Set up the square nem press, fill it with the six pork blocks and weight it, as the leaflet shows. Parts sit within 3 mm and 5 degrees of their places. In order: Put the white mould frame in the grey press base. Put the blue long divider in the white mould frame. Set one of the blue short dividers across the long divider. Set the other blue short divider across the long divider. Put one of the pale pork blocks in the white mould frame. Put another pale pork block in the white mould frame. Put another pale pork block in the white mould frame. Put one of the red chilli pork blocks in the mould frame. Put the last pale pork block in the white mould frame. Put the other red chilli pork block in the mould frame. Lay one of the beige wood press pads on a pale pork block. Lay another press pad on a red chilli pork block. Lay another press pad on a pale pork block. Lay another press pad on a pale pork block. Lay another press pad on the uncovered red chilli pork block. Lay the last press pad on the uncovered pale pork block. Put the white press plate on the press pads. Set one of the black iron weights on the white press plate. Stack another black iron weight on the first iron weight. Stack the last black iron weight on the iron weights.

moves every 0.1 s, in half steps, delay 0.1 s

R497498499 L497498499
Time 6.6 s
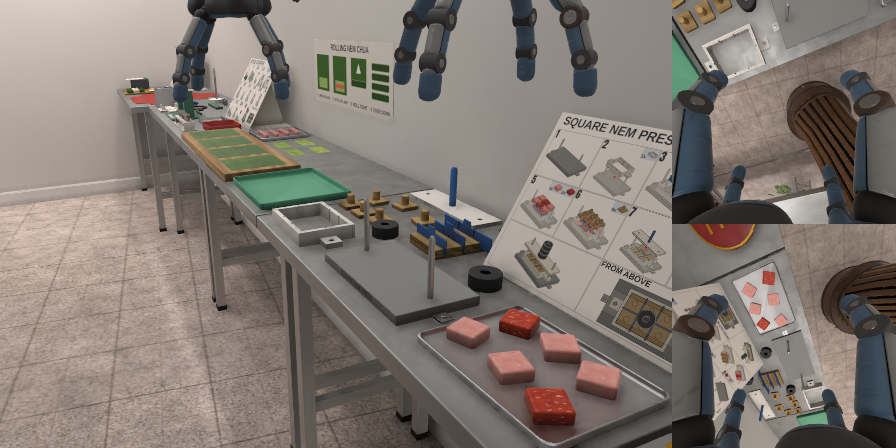C520 R538515415500600500425500566195t500390679i609500679m500609679r391500679e439463442 L455524498500600500575500434195t500610679i610500679m500390679r390500679e353465517

B502502499
B507506497
B514512495
B522518493
B529523490
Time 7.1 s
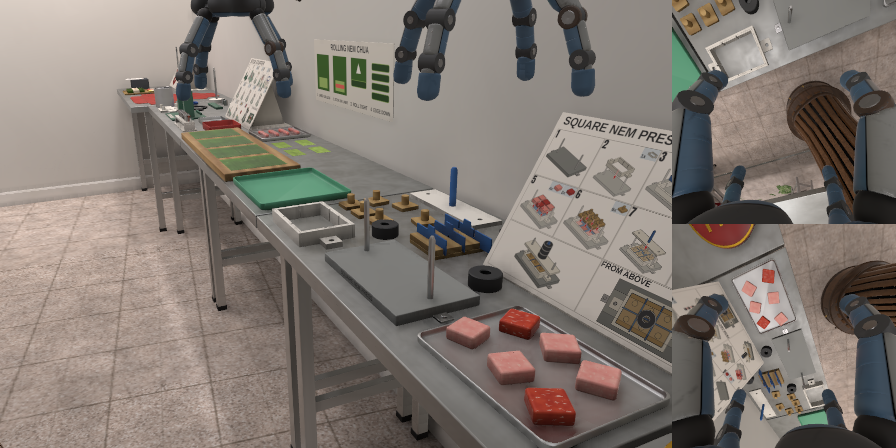C520 R538515418500600500426500567195t500390679i609500679m500609679r391500679e440463445 L456524501500600500574501433195t500610679i610500679m500390679r390500679e354465521

B534528488
B539532486
B543534485
B545536484
B546538484
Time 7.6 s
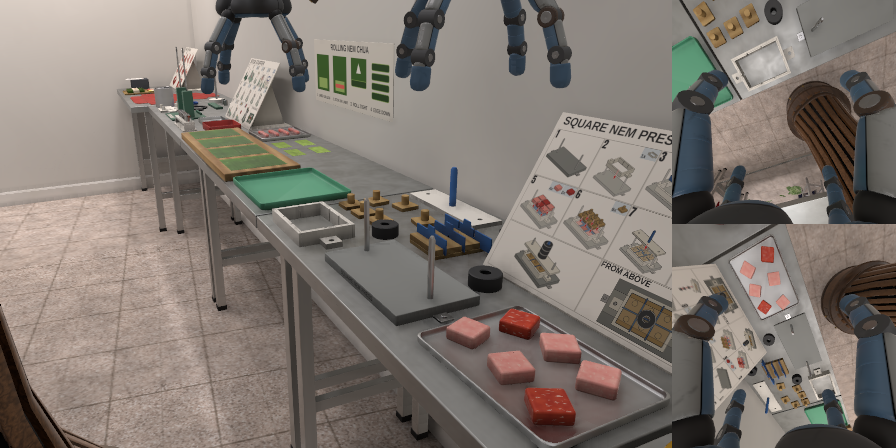C520 R540515437500600500429500571195t500390679i609500679m500609679r391500679e443463467 L462524524500600500571500430195t500610679i610500679m500390679r390500679e361465546

B547538483
B547537484
B545536485
B541533486
B536530487
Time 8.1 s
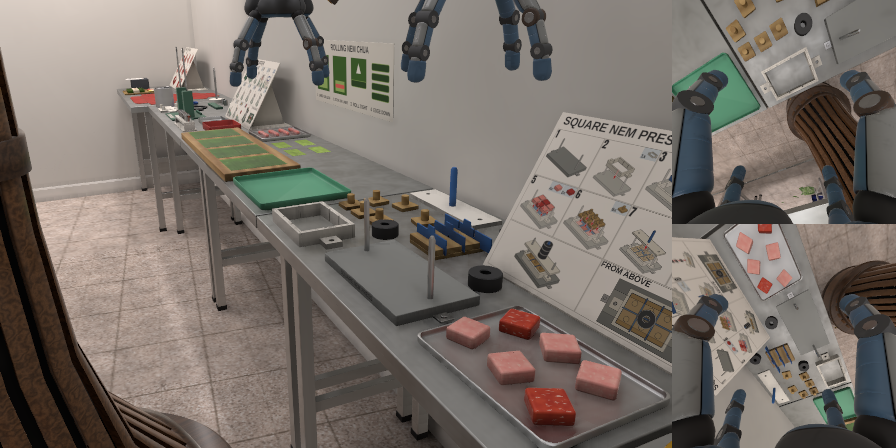C520 R543515458500600500434500575195t500390679i609500679m500609679r391500679e448463494 L471524551500600500567500425195t500610679i610500679m500390679r390500679e371465578

B531526488
B526521490
B519515493
B512510496
hold
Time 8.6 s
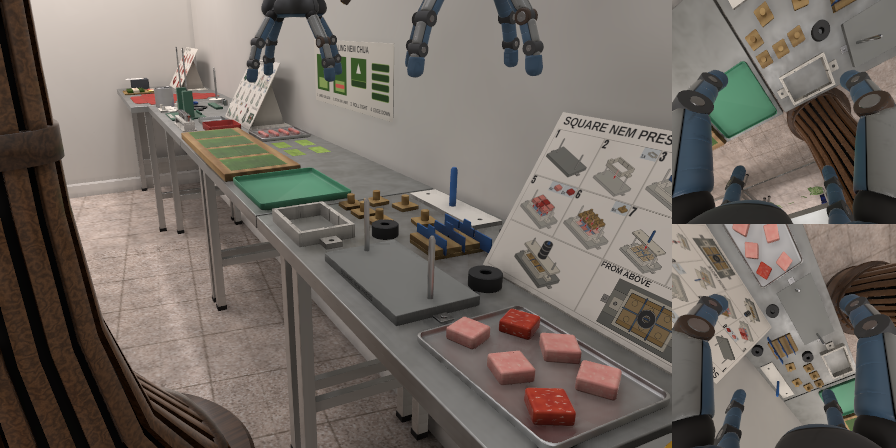C520 R546515470500600500436500577195t500390679i609500679m500609679r391500679e452463511 L476524565500600500564500423195t500610679i610500679m500390679r390500679e378465599

hold
hold
hold
hold
R499498504e508508504 L499500504e506508504
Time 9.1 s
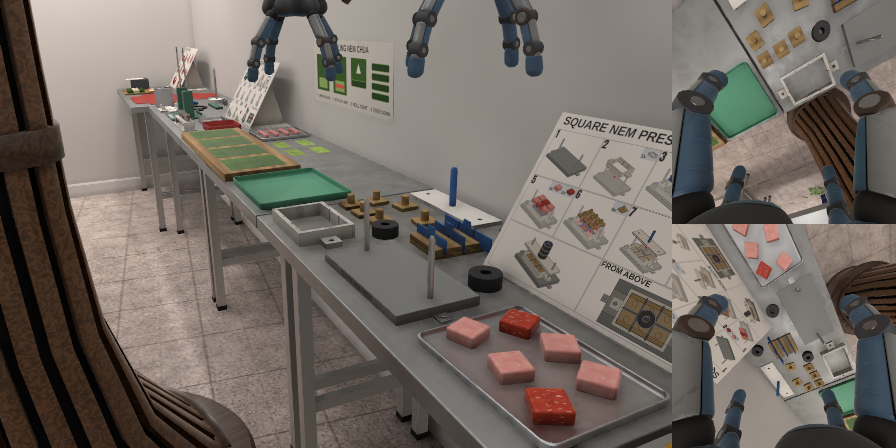C520 R546515470500600500437500577195t500390679i609500679m500609679r391500679e452463512 L476524565500600500564500423195t500610679i610500679m500390679r390500679e379465600

Re508516506 Le506516506
Re508520506 Le509520507
R497494499e510522505 L497494499e509520507
Re513526506 Le511526507
Re515528507 Le512528509
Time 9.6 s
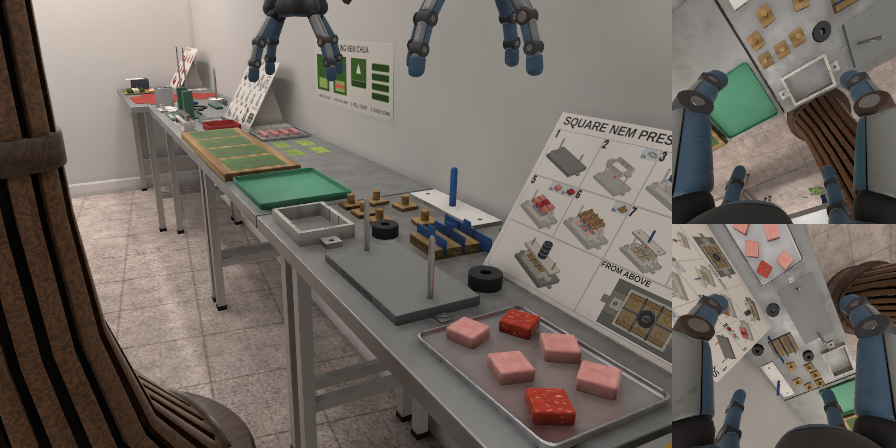C520 R546514471500600500437500577195t500390679i609500679m500609679r391500679e454468513 L477524566500600500564500423195t500610679i610500679m500390679r390500679e380470601

Re516530509 Le514530510
Re518530508 Le515530512
Re518532508 Le517530511
Re518532508 Le516530509
Re519526512 Le516532509
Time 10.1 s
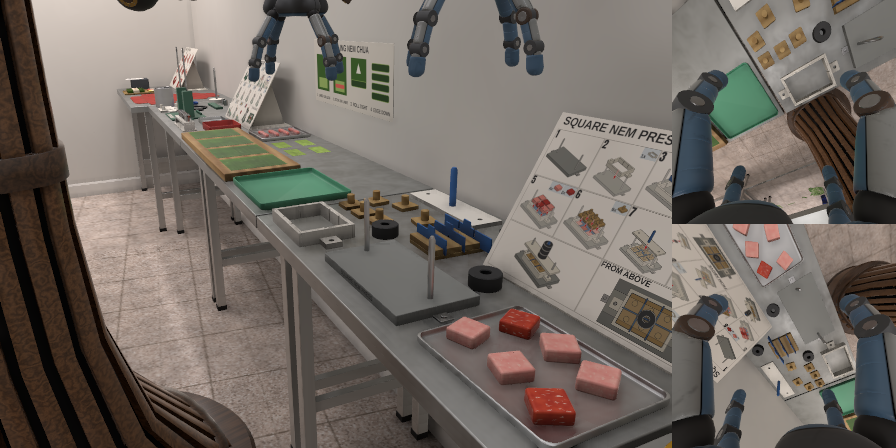C520 R546514471500600500436500577195t500390679i609500679m500609679r391500679e457476515 L477524566500600500564500423195t500610679i610500679m500390679r390500679e383478603

Re524516525 Le516530509
Re525508536 Le519528510
Re526504537 L498500501e519528510
R498500501e523504534 Le516526509
Re518502527 L497500499e514520510
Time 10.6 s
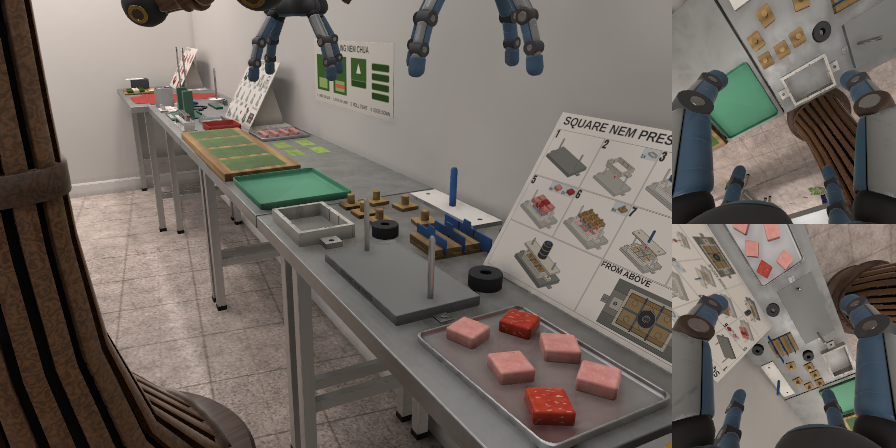C520 R546514470500600500437500577195t500390679i609500679m500609679r391500679e463481522 L477524565500600500564500423195t500610679i610500679m500390679r390500679e387487605

Re516502522 L496500499e514510516
Re512502517 Le513504519
hold
R497500499e505500507 L497500499e506498511
Re504500505
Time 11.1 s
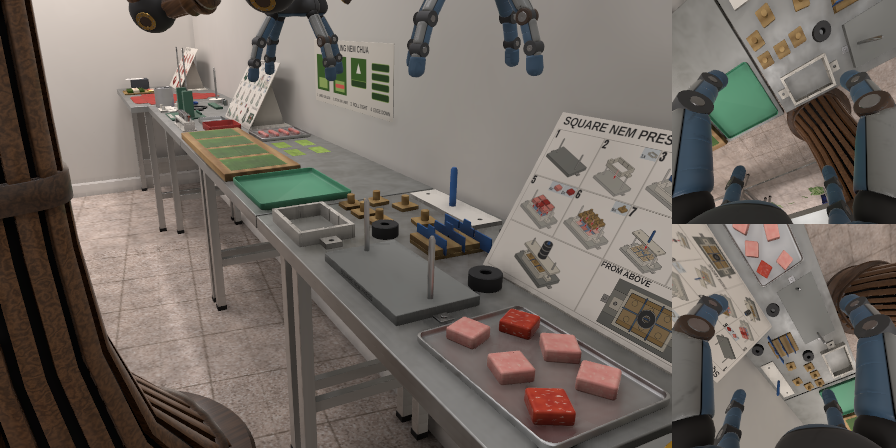C520 R546514471500600500437500577195t500390679i609500679m500609679r391500679e467482527 L477524565500600500564500423195t500610679i610500679m500390679r390500679e389490608

hold
hold
R484514514500506500500 L479500512e483498512
R468530530500512500500 L459500527e461500522
R453544547500520500500 L439500543e439500532
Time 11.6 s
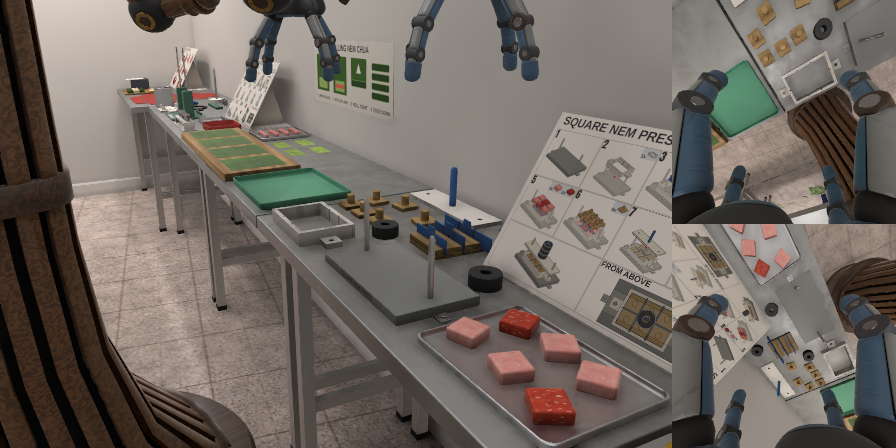C520 R544517472500600500439500579195t500390679i609500679m500609679r391500679e466482528 L474524567500600500564500423195t500610679i610500679m500390679r390500679e388490610

R444554556500524500500 L425498552e425498535
R440560559500526500500 L418498557e416498532
R441560561500526500500 L418500557e414498526
R443562561500526500500e413480535 L422500555e415480543
R444562558498526501500e418474533 L422500555e416464555
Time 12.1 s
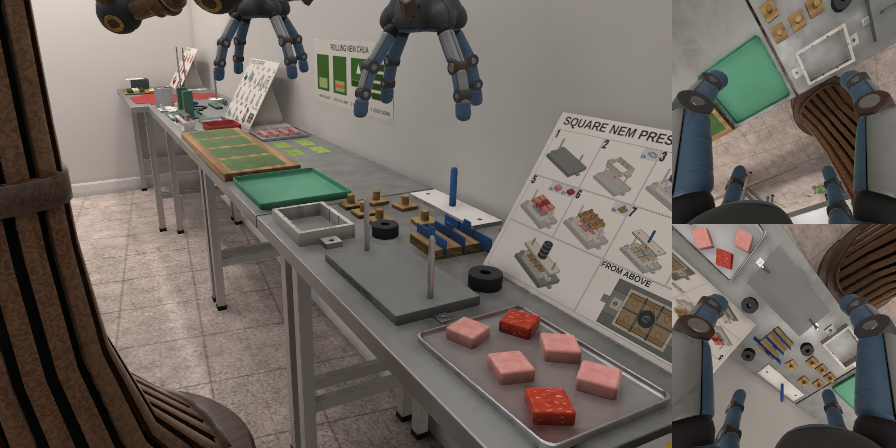C520 R530533488500600500459500591195t500390679i609500679m500609679r391500679e442482536 L454524582501600500564499423195t500610679i610500679m500390679r390500679e367491618

R444562558501524502500e423472529 L421500558e411468542
R444562558500524500500e427470526 L420498556e408476522
R444562558500526500500e430468523 L420498556e407478514
R442562559500526500500e435466521 L420498556e407474512
R444562558500526500500e443466518 L423500553e409472507
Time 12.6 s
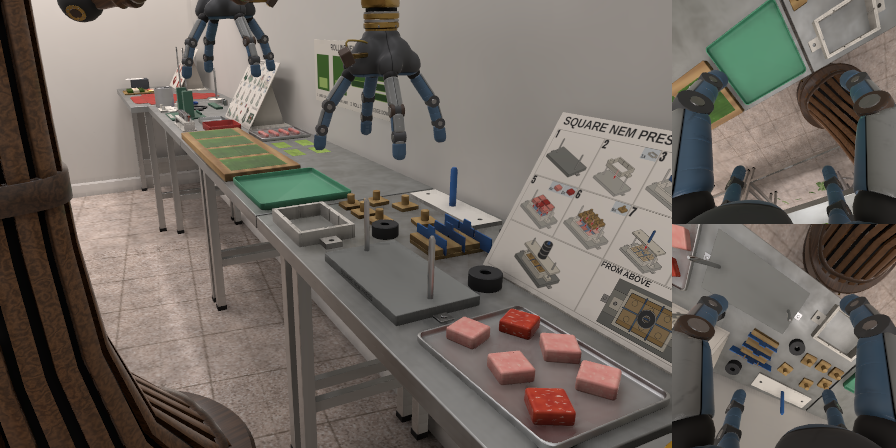C520 R515551505500600500483500599195t500390679i609500679m500609679r391500679e421474544 L433524598501600500563500423195t500610679i610500679m500390679r390500679e340483628

R444560558500526500500e448466516 L428500549e413468507
R446562557500524500500e452468515 L442498540e433456520
R446562557500524500500 L461498527e453448529
R444562558500526500500 L481498511e478464523
R444562558500526500500
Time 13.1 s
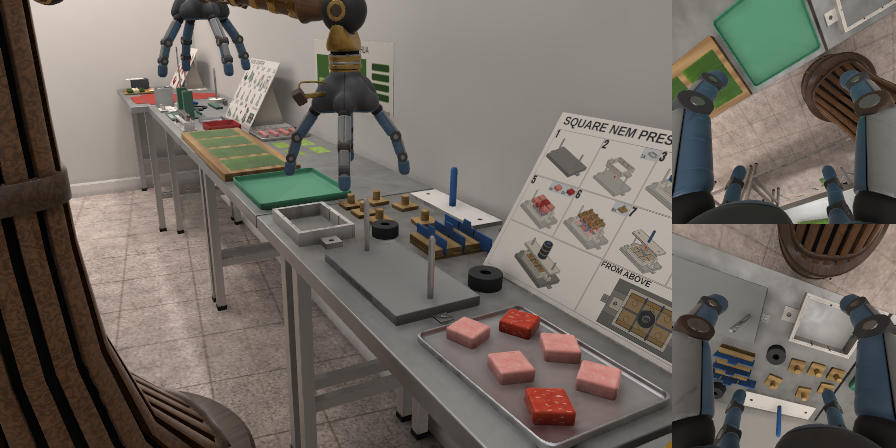C520 R500568522500600500508500600195t500390679i609500679m500609679r391500679e406465549 L418524609500600500564500423195t500610679i610500679m500390679r390500679e319473632

R445562556500526500500 L499498498
R444560556500524500500
R445558554500524500500
R450554552500522500500e493482509
R468548535502514499500e502494506
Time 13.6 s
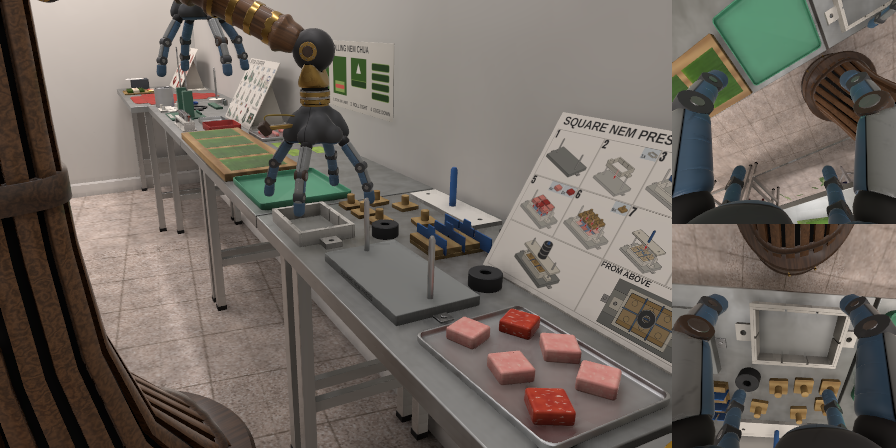C520 R485585538500600499532501595195t500390679i609500679m500609679r391500679e399459551 L417524609500600500564500423195t500610679i610500679m500390679r390500679e318471633

R484540514502506499500
R496522501
R499506496
hold
hold
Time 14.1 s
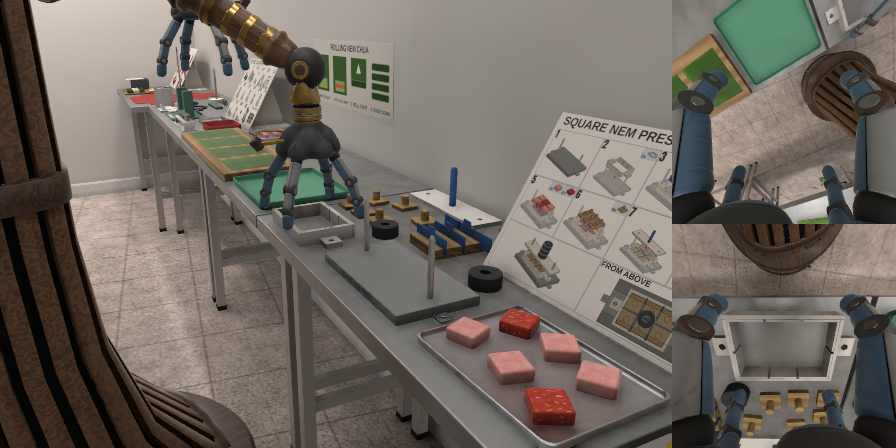C520 R482592542500600500536500593195t500390679i609500679m500609679r391500679e399459551 L417524609500600500564500423195t500610679i610500679m500390679r390500679e318471633

hold
hold
R501512497
R501524497
R502528495501502502500
R501524497t500503500i497500500m500497500r503500500
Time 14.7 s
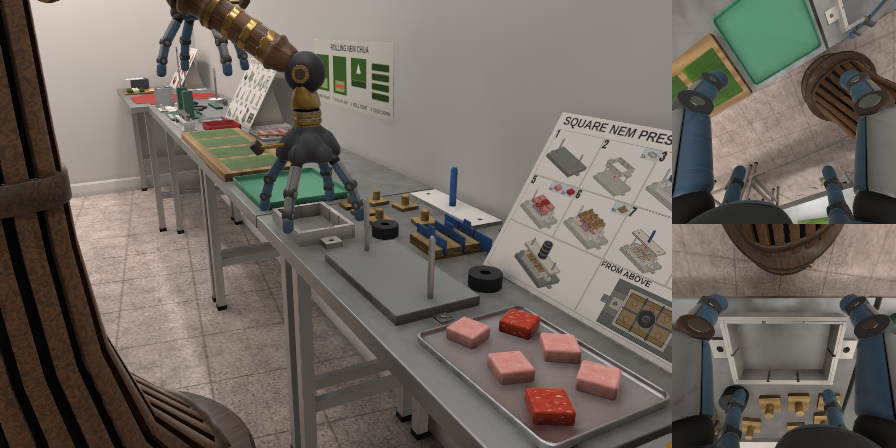C520 R482595542500600500536500593195t500390679i609500679m500609679r391500679e400461550 L417524610500600500564500423195t500610679i610500679m500390679r390500679e318471633

R501516496500500500500t500508500i492500500m500492500r508500500
R499506498t500512500i488500500m500488500r512500500
Rt500510500i489500500m500489500r511500500
Rt500508500i496500500m500491500r509500500
Rt500499501i497500501m500497501r503500501
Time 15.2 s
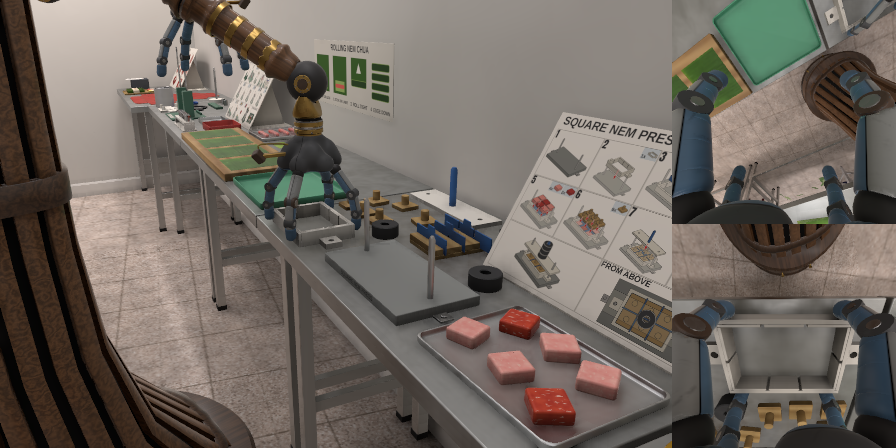C520 R482599542499600500537500593178t500401679i599500679m500599679r401500679e402463549 L417524610500600500564500423195t500610679i610500679m500390679r390500679e318471633

Rt500503503i487501503m501488503r512499503
Rt500510503i476501503m501479503r521498503
Rt500514503i473501503m501476503r525498503
Rm502478502
Ri476503502m504479502r522497502
R499496498i477504502r522496502
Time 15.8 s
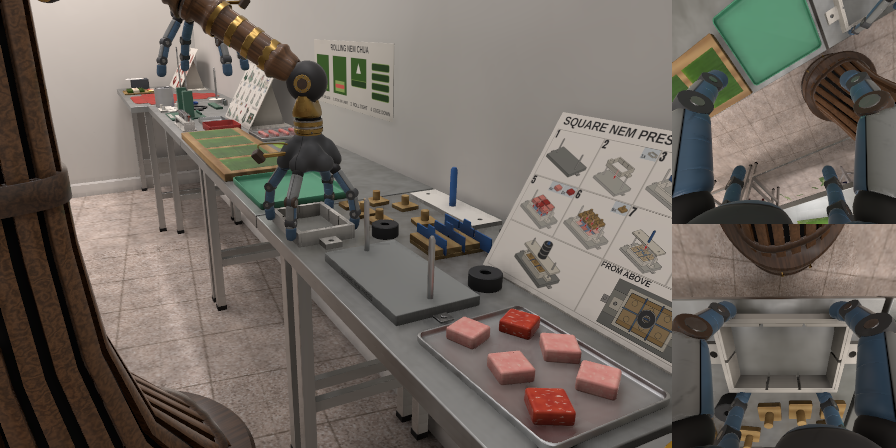C520 R482598542500600500537500593173t500402681i595498680m498594680r405502680e401463549 L417524610500600500564500423195t500610679i610500679m500390679r390500679e318471633

R501476496r522495502
R502450493m505479502e491470516
R509424484
R516406473i477505502m506479502r522494502
R521398463
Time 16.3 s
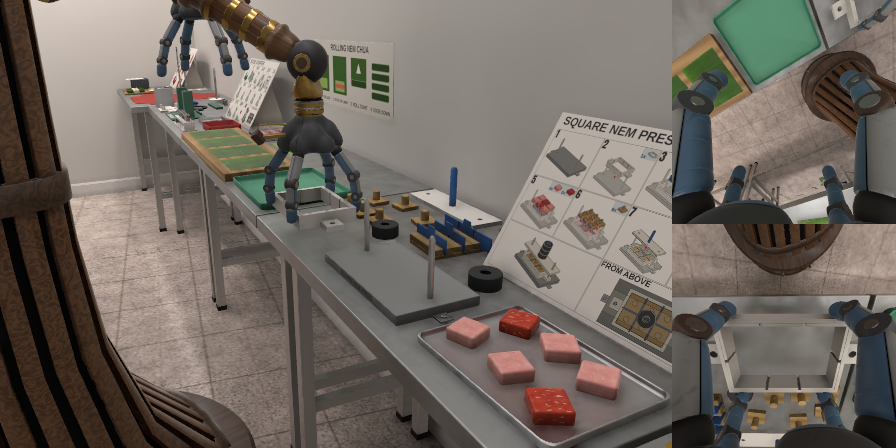C520 R483586539500600500537500593173t500402681i595498680m498594680r405501680e399458551 L417524610500600500564500423195t500610679i610500679m500390679r390500679e318471633

R525400457i477506502r522493502e499462522 L501498496
R532412442e517476519
R542428428m507479502r522492502e533494514
R550450414e549518506
R556470406e561534497
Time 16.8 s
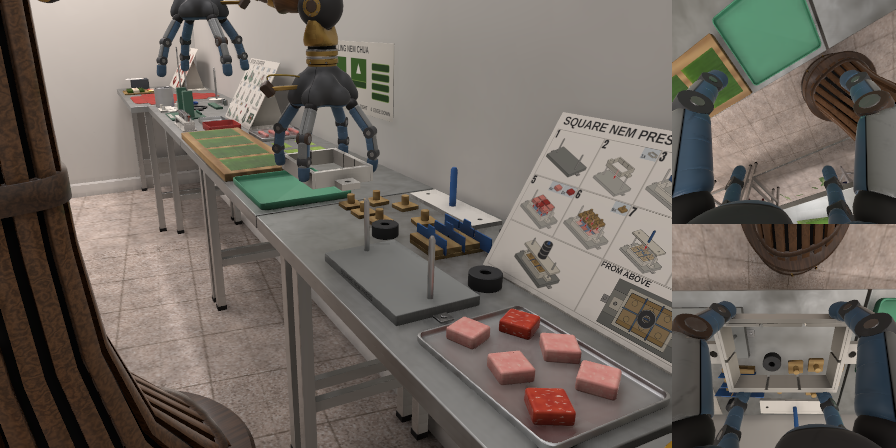C520 R492563525500600500537500593173t500402681i595498680m498594680r405501680e401451556 L417524609500600500564500423195t500610679i610500679m500390679r390500679e318471633

R556486401i477507502m508480502r522491502e571546490
R556496401e575550484
R556500400e577554479
R556500401m509480502r522490502e579554472
R556502401e581554465
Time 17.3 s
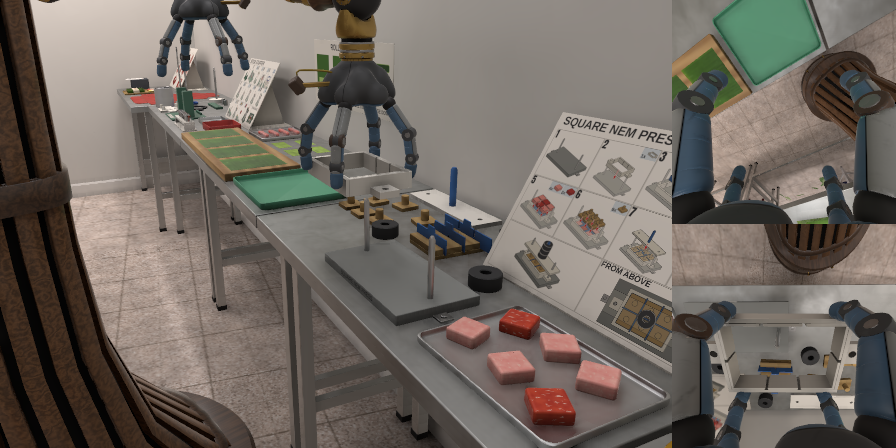C520 R507560498499600500537500593173t500402681i595498680m498594680r405501680e420464552 L418524609500600500564500423195t500610679i610500679m500390679r390500679e318471633

R554506402r522489502e580552461
R549508412e573546459
R540512428e559538462
R524522455499500498500i477508502m510480502r522488502e533524473
R510530480
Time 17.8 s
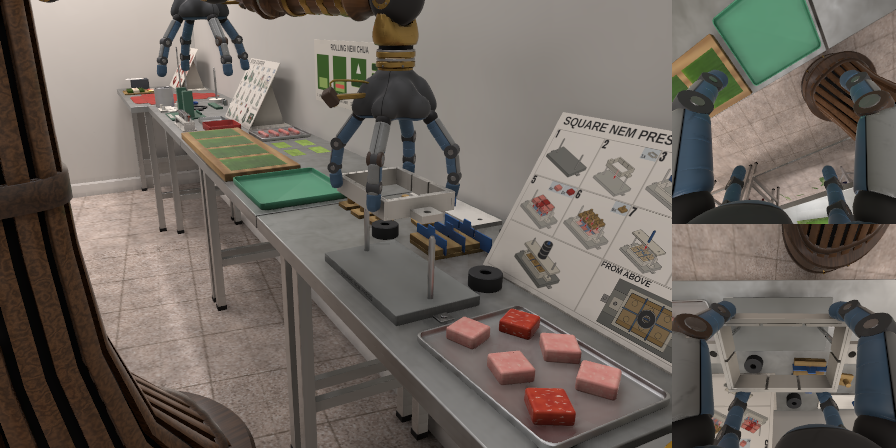C520 R520563476499600500537500593173t500401681i595498680m498594680r405500680e440477541 L418524609500600500564500423195t500610679i610500679m500390679r390500679e318471633

R502518493
R499506498
Ri477509502m511480502r522487502
R499498498
hold
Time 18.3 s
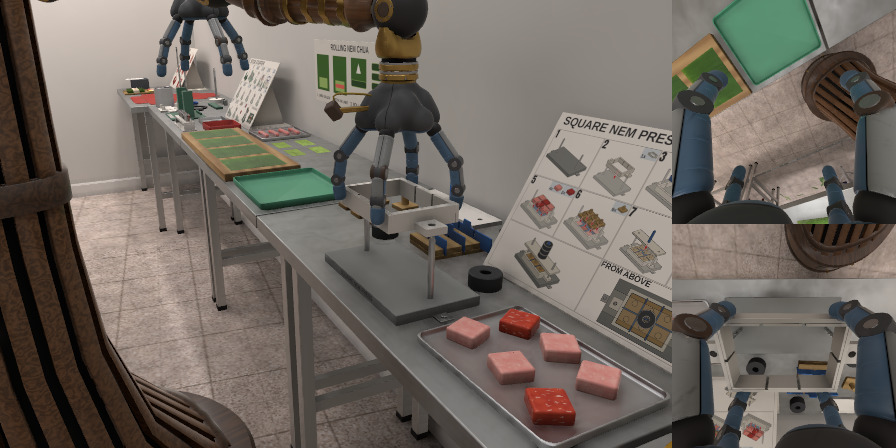C520 R520567475500600500537501593173t500401680i595498680m498594680r405500680e441479539 L417524609500600500564500423195t500610679i610500679m500390679r390500679e318471633

Ri476509502m512481501
hold
R501498496
Rt499513502m513481501
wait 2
R499510498500498500500
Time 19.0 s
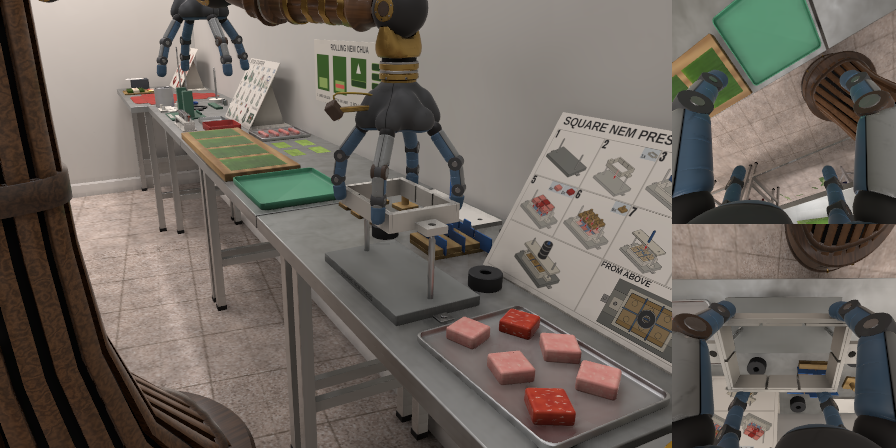C520 R521567474500600500537501593173t500401680i595498680m498594680r405500680e441479539 L417524609500600500564500423195t500610679i610500679m500390679r390500679e318471633

R497522499
R497532499t499514502i476510502m514481501r521488501
R499540498
R499554496
R499566496e505514483
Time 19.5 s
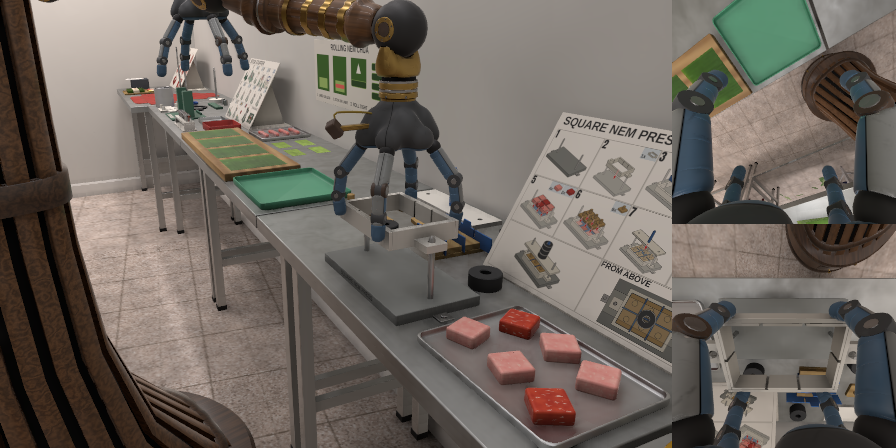C520 R521575475499600499536501593173t500401680i595498680m498594680r405500680e441481537 L417524609500600500564500423195t500610679i610500679m500390679r390500679e318471633

R499570496e507514483
R499566498e504516482
R497552499e503514484
R497536497e502510489
R499516496
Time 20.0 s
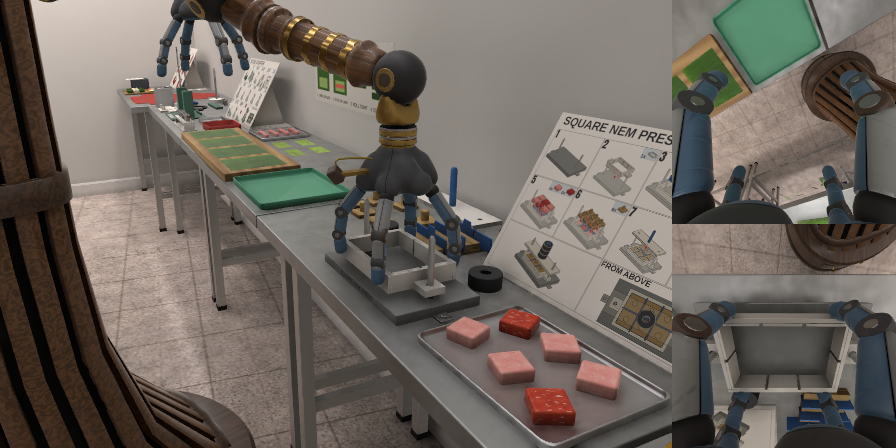C520 R520592475499600500536501593173t500401680i595498680m498594680r405500680e442486532 L418524609500600500564500423195t500610679i610500679m500390679r390500679e318471633

hold
hold
R499502498t499510502i481507502m505485502r516496502
Rt500503501i494503501m504495501r505497501
R499502496t500499500i501500500m500501500r499500500
Rt500499500i502500500m501501500r499499500
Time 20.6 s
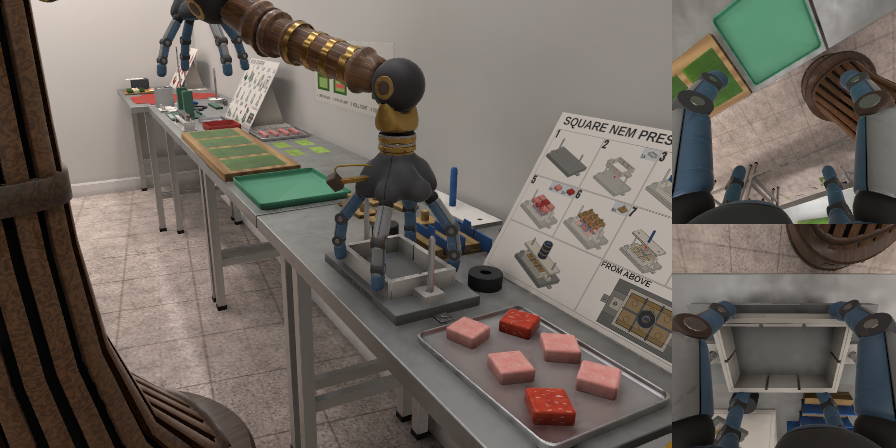C520 R520594475500600500536500593174t500401680i596498680m498595680r404501680e442486531 L417524609500600500564500423195t500610679i610500679m500390679r390500679e318471633

Rt500498500i502500500m501502500r498499500
Rt500497500i502500500m501502500r498498500
Rt500494499i506501500m502506500r494498500
Rt500491499i511502500m502513500r488498500
Rt500493499m502512499r489499499
Rm501507499r494500499
Ri502501500
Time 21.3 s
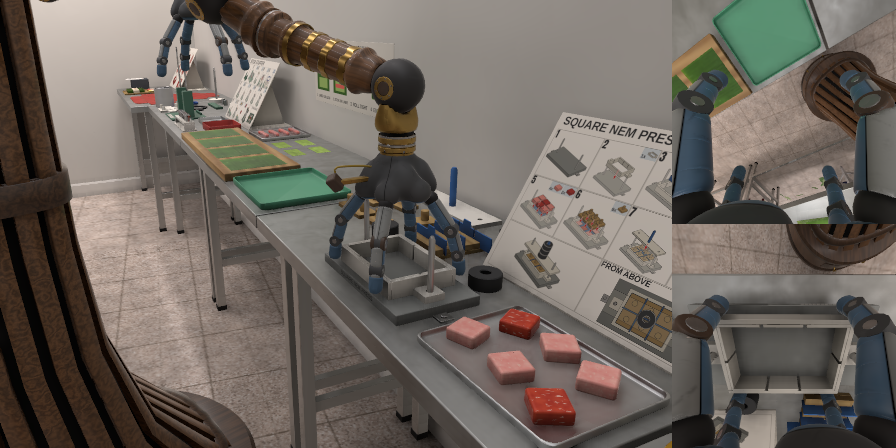C520 R520594474500600499536501593195t500390679i608499679m499609679r391499679e442486531 L417524609500600500564500423195t500610679i610500679m500390679r390500679e318471633

R499496498
R499482498t500501500
R501466497
R502452499500502500500
R500440500500506500500t500503500i497500499m500497500r503500500
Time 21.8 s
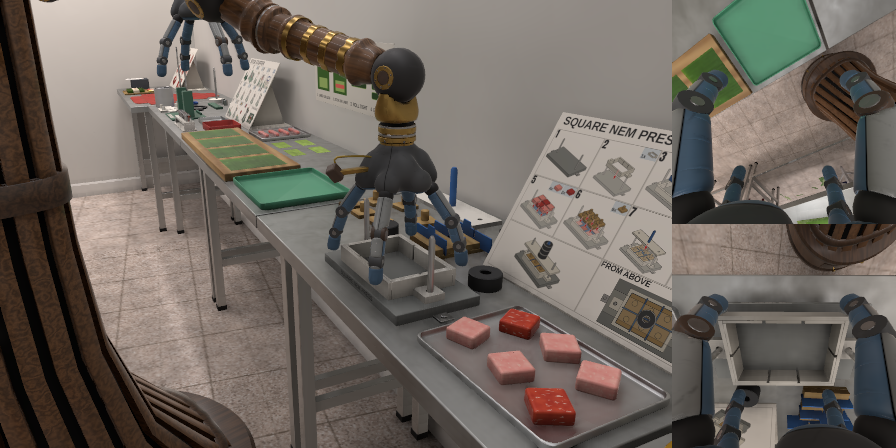C520 R520589474500600499536501593195t500391679i610500679m500610679r390500679e441485532 L417524609500600500564500423195t500610679i610500679m500390679r390500679e318471633

R503430503501510502500t500508500i491500499m500491500r509500500e513470529
R509428507501514502500t500512500i489500499m500488500r512500500e520466531
R515438512501514502500t500510500i489500500m500489500r512500500e518470527
R518454515500514500500t500508500i488500500m500489500r511500500e519474523
R518470515500518500500t500505500i488500500m500489500r512500500
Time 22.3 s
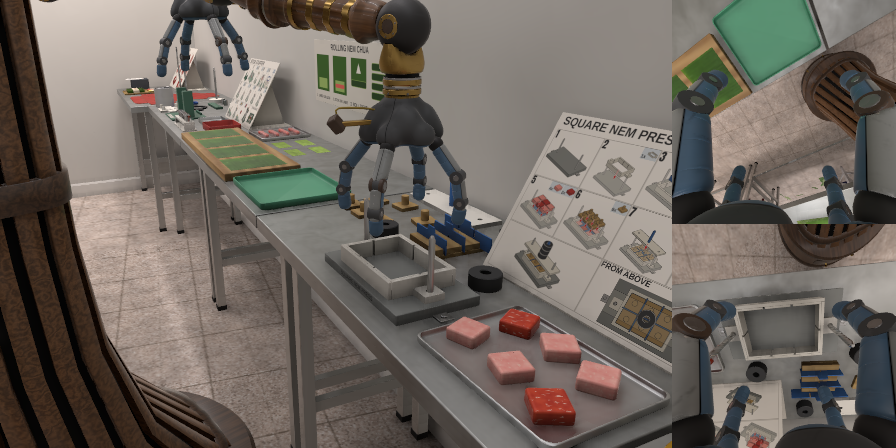C520 R523571477499600499546501589174t500403679i597500679m500597679r404500679e444478540 L417524609500600500564500423195t500610679i610500679m500390679r390500679e318471633

R515480512499524503500t500505500i488500500m500489500r512500500
R513488512499528503500t500506500i488500500m500489500r512500500
R516492515500528500500t500507500i488500500m500489500r512500500
R517496517500528500500t500508500i488500500m500489500r512500500
R517498517500528500500t500509500i488500500m500488500r512500500
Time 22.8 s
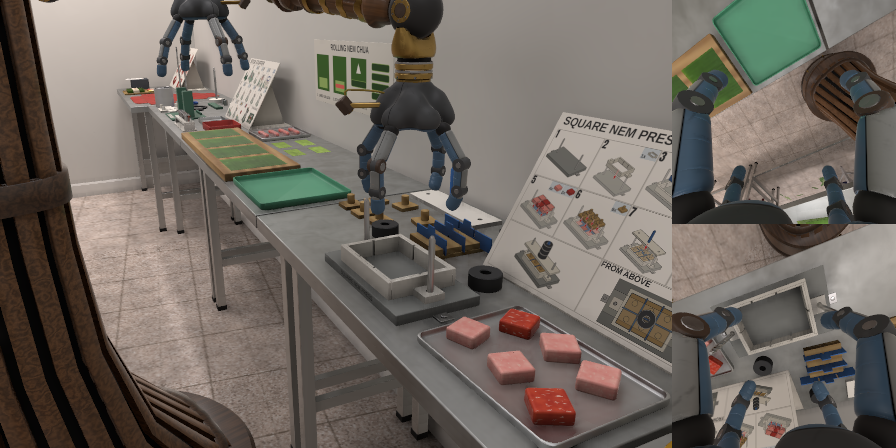C520 R527567482499600499566501575148t500413679i578500679m500580679r422500679e449471545 L417524609500600500564500423195t500610679i610500679m500390679r390500679e318471633

R519500519500526500500t500509500i488500500m500488500r512500500e527470516
R519500519500526500500t500509500i488500500m500488500r512500500
R520502520498528501500t500509500i488500500m500488500r512500500
R522504520498528501500t500509500i488500500m500488500r512500500
R523506522500526500500t500511500i488500500m500488500r512500500
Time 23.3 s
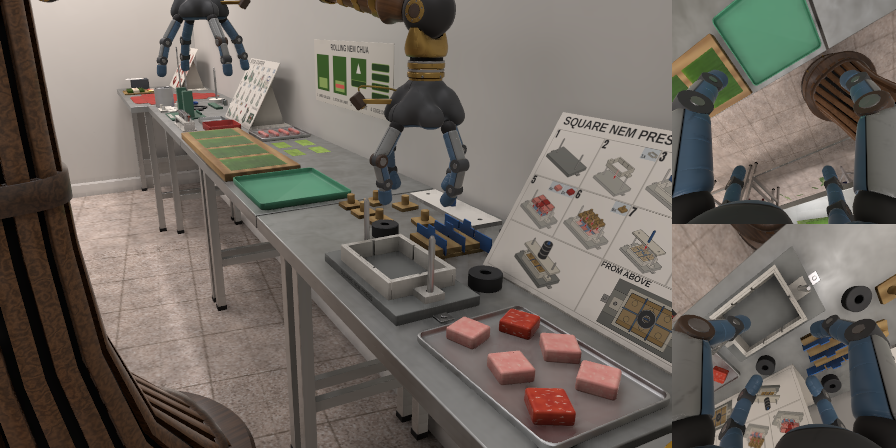C520 R533568487498600499583503555117t500427679i561500679m500563679r439500679e456464548 L417524609500600500564500423195t500610679i610500679m500390679r390500679e318471633

R523506522500526500500t500512500i488500500m500488500r512500500
R524508525500528500500t500512500i488500500m500487500r512500500
R526510527500528500500t500513500i488500500m500487500r512500500e527476505
R526512527500528500500t500513500i488500500m500487500r512500500e529478503
R526514527500526500500t500513500i488500500m500487500r513500500e526482501
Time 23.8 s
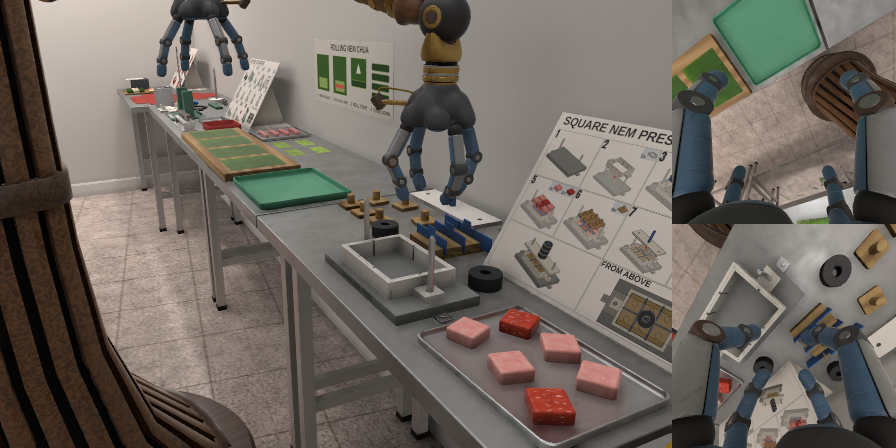C520 R539570495497600499595503532080t500445679i544500679m500545679r457500679e463458550 L417524609500600500564500423195t500610679i610500679m500390679r390500679e318471633

R529516528500526500500t500513500i488500500m500487500r513500500
R530516530500528500500t500513500i487500500m500487500r513500500
R530516530498528501500t500513499i487500499m500487499r513500499
R528518530500526500500t500513499i494500499m500493499r506500499
R526518527499526498500t500513499i494500499m500494499r505500499
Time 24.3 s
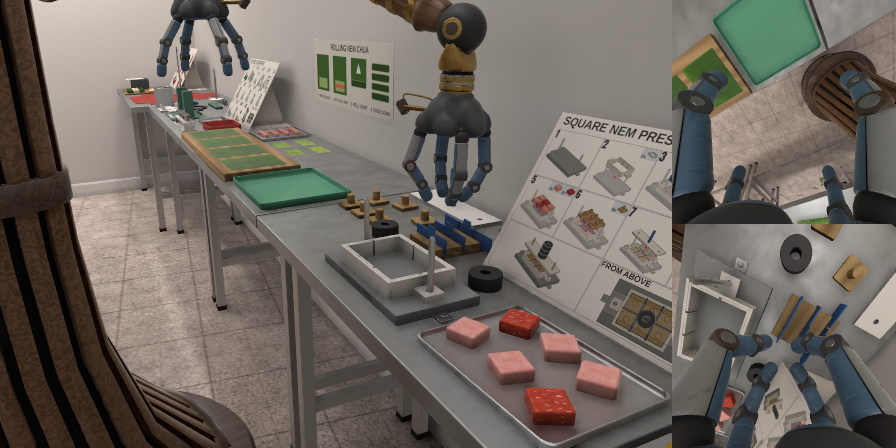C520 R548575503496600499600504506041t500466679i526500679m500526679r475500679e470455549 L417524609500600500564500423195t500610679i610500679m500390679r390500679e318471633

R524518525499528498500t500506500i499500500m500499500r501500500
R526516525500528500500t500502498i492500497m500492497r508500497e528492490
R526516525500528500500t500501500i499500500m500498500r501500500e532492489
R526516525500528500500t500502500i498500499m500498499r502500499
R523518524500526500500t500507498i493500496m500492496r507500496
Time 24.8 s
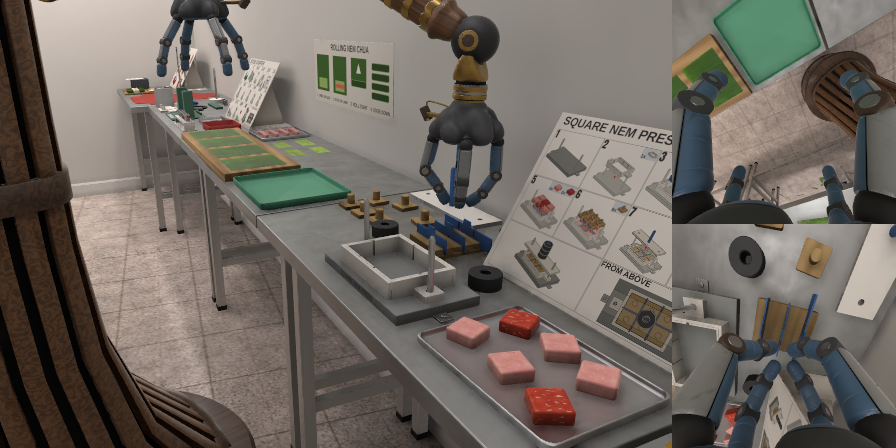C520 R555580511495600499598504479026t500474678i520500677m500520678r480500678e477453546 L417524609500600500564500423195t500610679i610500679m500390679r390500679e318471633

R523518524500526500500t500512494i484500491m500484491r516500491
R520518520502526499500t500502501i502500502m500503502r497500502
R513522512501516497500t500499501i501500501m500501501r499500501
R505524502t500494505i510501506m500510506r490501506
R500516500t500498502m500505503
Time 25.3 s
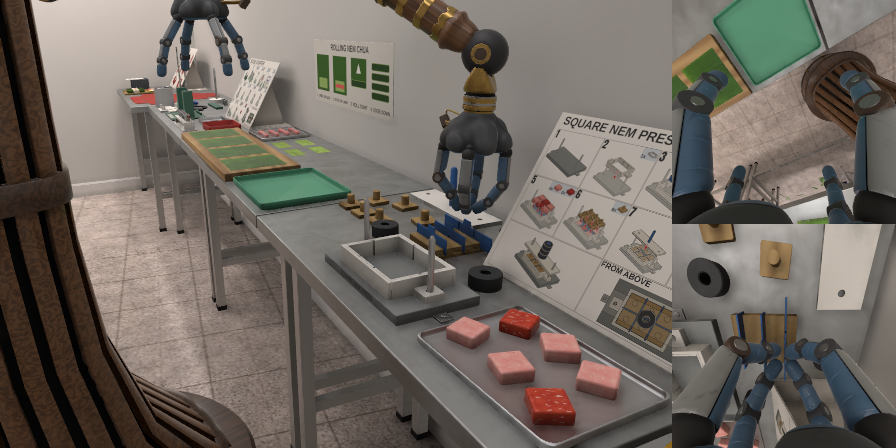C520 R560586516495600500592504460017t500480677i516500676m500516676r484499676e482455543 L417524609500600500564500423195t500610679i610500679m500390679r390500679e318471633

Rm500505502
hold
Rr499500500
R499502498
R499514496501502497500e502504495
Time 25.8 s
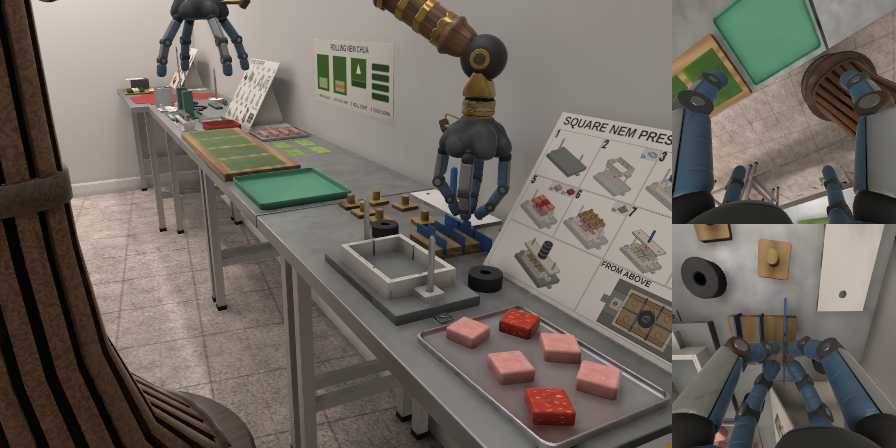C520 R560587516496600500592504460024t500478679i522500679m500521679r479500679e482456542 L417524609500600500564500423195t500610679i610500679m500390679r390500679e318471633

R496526495500502494500e500510494
R497532497e498518488
R499530498t500503500i497500500m500498500r503500500
R499520496t500506500i495500500m500496500r505500500
R499508496i495500500m500496500r505500500
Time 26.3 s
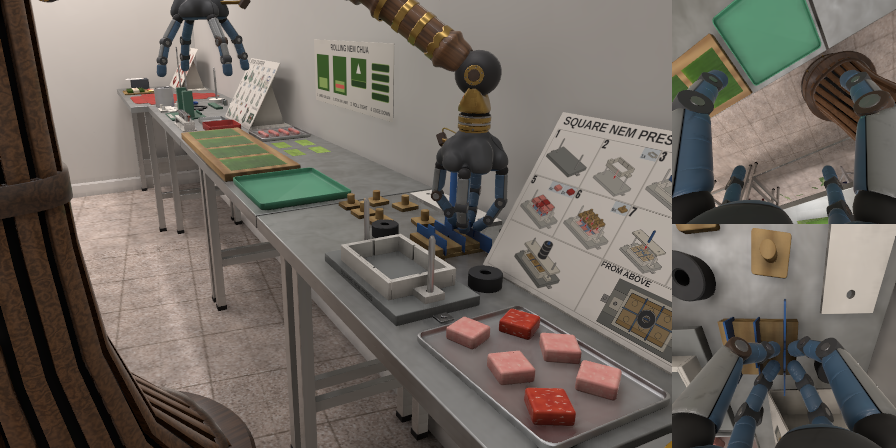C520 R560595516498600500591501459022t500480679i521500679m500521679r479500679e482459540 L417524609500600500564500423195t500610679i610500679m500390679r390500679e318471633

Rt500506500i494500500m500495500r505500500
Rt500505500i494500500m500495500r506500500
Rm500495500
Rt500503498i496500498m500497498r503500498
Rt500506496i491499494m500492495r508500495
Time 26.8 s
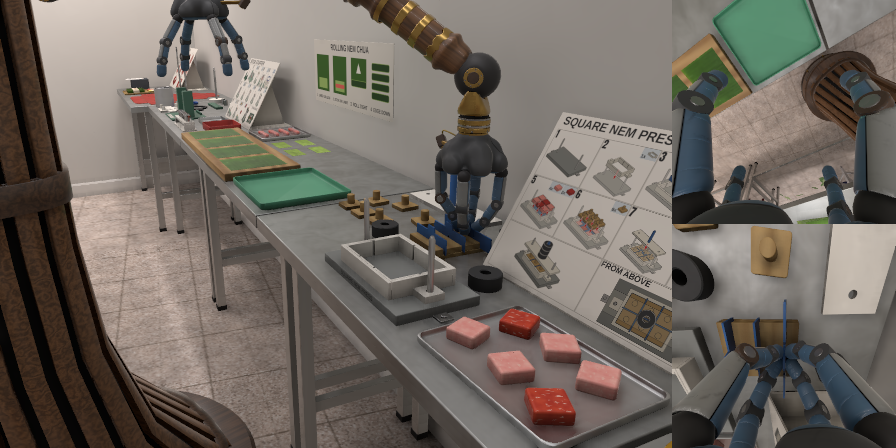C520 R560595516499600500591501459009t500487680i515500680m500515679r486500680e482460539 L417524609500600500564500423195t500610679i610500679m500390679r390500679e318471633

Rt500508495i488499492m500490493r510500493
R501496497i490499494m500491495
R499476498t500510494i486499491m499488493r513500492
R496454495t500510494i485498491m499487493r513500492
R486446484i484498490m499487492
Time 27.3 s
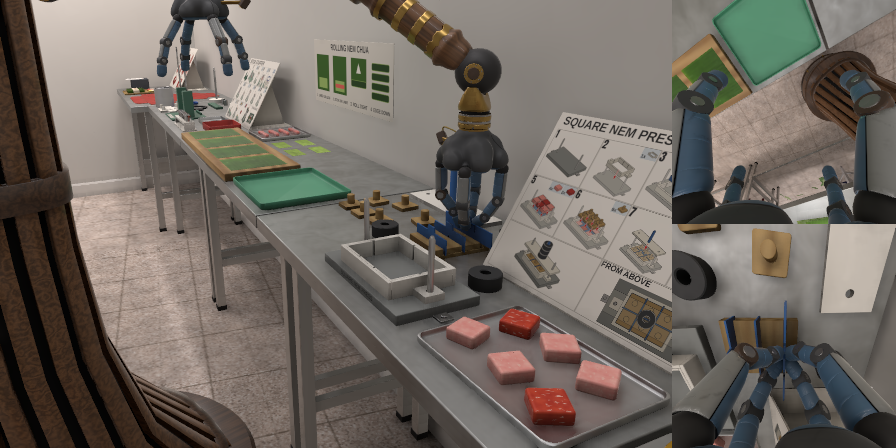C520 R560592516499600500591501459005t500489678i512501678m500513677r488500677e482459540 L418524609500600500564500423195t500610679i610500679m500390679r390500679e318471633

R472448470t500510494r513500492e485470529
R454454448500498500500e480472528
R440462432
R432476422499498503500
R431488419499496503500e477508506
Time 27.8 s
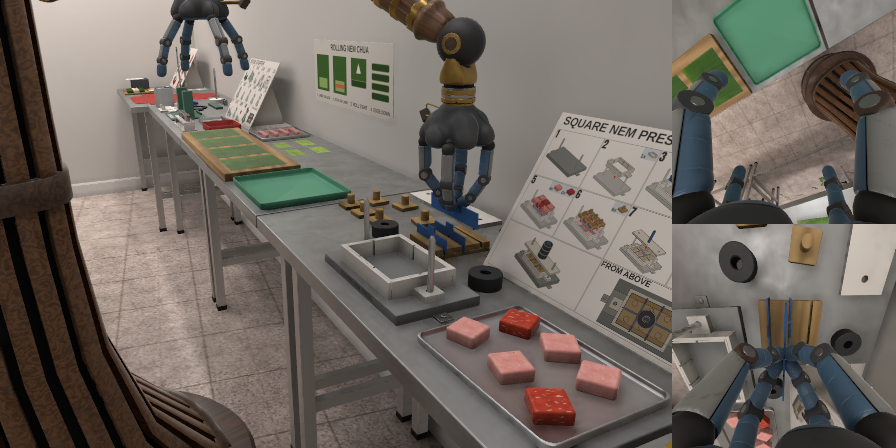C520 R548579504500600500592500460004t500489678i512501678m500513677r488500677e475452548 L417524609500600500564500423195t500610679i610500679m500390679r390500679e318471633

R429496419e479514501
R429500419499498503500e480518499
R429502419i485497491m499488493e481524494
R431504420499498503500e484528491
R440508432e488526489
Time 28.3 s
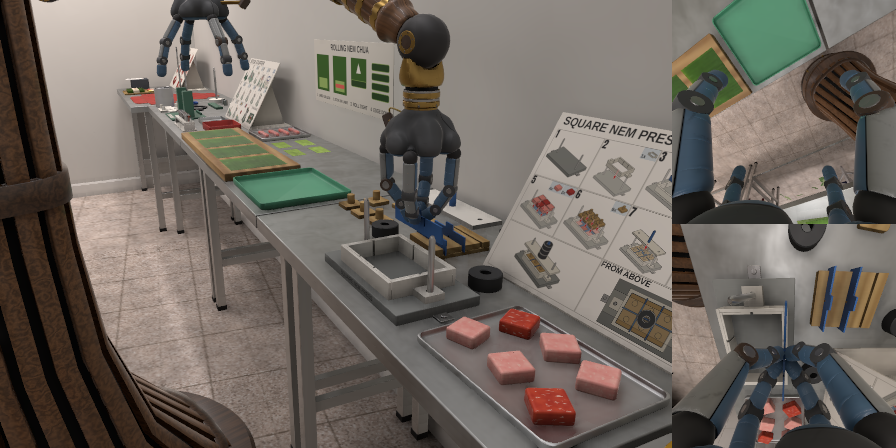C520 R529579483499600499593501463004t500489678i512501678m500513677r488500677e468456549 L417524609500600500564500423195t500610679i610500679m500390679r390500679e318471633

R454510448499498503500e490524489
R474520469e493520487
R489530487e500516487
R496522495i485496491m498488493
hold
